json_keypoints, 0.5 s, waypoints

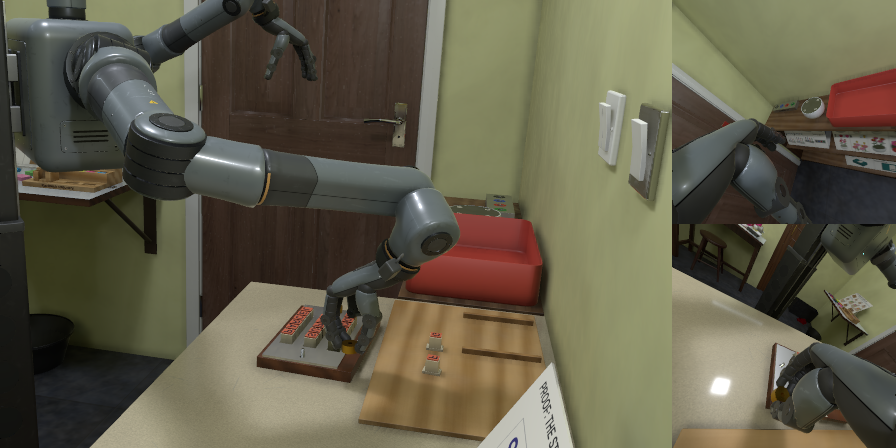R 305 -554 73, 1 -1 -100, -36 93 -2, 18, tips 18 31 123, 25 66 124, 6 64 124, -13 41 59. L 588 147 414, 0 0 -100, -100 0 0, 96, tips 17 13 122, 29 -106 123, 6 -107 125, -18 -107 121. Camera -250 -1318 506, 54 80 -26, 83 -55 5
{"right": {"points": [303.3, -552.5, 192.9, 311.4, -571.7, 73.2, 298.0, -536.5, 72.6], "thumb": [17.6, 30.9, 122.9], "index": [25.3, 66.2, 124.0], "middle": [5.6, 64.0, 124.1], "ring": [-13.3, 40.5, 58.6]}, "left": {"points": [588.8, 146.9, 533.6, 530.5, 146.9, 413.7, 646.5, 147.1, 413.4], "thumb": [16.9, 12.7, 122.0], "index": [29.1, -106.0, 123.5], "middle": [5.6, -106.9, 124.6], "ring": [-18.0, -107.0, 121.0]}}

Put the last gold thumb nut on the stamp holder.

{"right": {"points": [265.8, -476.1, 189.5, 275.7, -483.5, 69.6, 257.3, -469.8, 69.4], "thumb": [17.9, 42.6, 119.2], "index": [24.7, 62.8, 122.7], "middle": [5.6, 55.8, 120.6], "ring": [-13.3, 41.3, 57.7]}, "left": {"points": [588.1, 148.0, 533.6, 529.9, 147.9, 413.6, 645.9, 148.0, 413.5]}}
